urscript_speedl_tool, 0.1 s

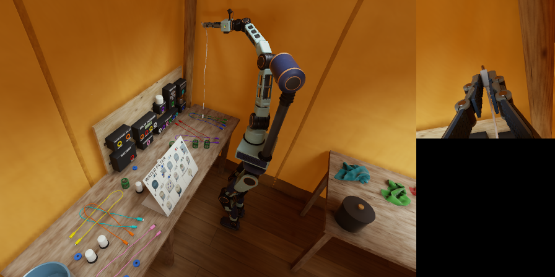R 29 458 1684, -91 18 37, 37 0 93, 12. Base. Camera 1271, 6 67 74, 100 -9 0

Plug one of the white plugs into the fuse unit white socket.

speedl(in_tool([-0.001, 0.004, 0.001, 0.00, 0.00, 0.00]), a=5)
rq_move(255)
set_base([-0.001, 0.140, 0.00])
